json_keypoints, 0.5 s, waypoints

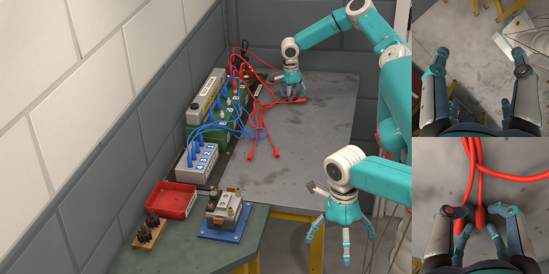R 344 -629 813, -4 -2 -100, -33 -94 3, 39, tips 0 -26 123, 26 0 123, 0 27 123, -26 0 123. L 328 346 984, 0 -1 -100, -1 -100 1, 126, tips 0 73 123, 73 0 123, 0 -73 123, -73 0 123. Base. Camera 528 1243 1881, 8 -83 -55, -100 -4 -9
{"right": {"points": [349.1, -627.4, 933.3, 353.6, -601.3, 812.5, 333.8, -657.3, 814.3], "thumb": [0.0, -26.1, 123.1], "index": [26.2, 0.0, 123.0], "middle": [0.0, 26.7, 123.2], "ring": [-26.5, 0.0, 123.2]}, "left": {"points": [328.3, 346.4, 1104.4, 327.3, 272.8, 984.8, 328.2, 418.9, 984.0], "thumb": [0.0, 72.7, 123.1], "index": [72.8, 0.0, 123.1], "middle": [0.0, -72.8, 123.1], "ring": [-72.8, 0.0, 123.1]}, "base": [0.0, 0.0, 0.000]}

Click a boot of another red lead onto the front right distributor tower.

{"right": {"points": [373.7, -616.6, 932.2, 367.7, -595.2, 810.6, 348.3, -651.2, 816.2], "thumb": [0.0, -26.8, 123.3], "index": [26.3, 0.0, 123.6], "middle": [0.0, 26.3, 123.1], "ring": [-25.8, 0.0, 122.8]}, "left": {"points": [328.3, 346.5, 1104.4, 327.3, 272.9, 984.8, 328.2, 419.0, 984.0]}}
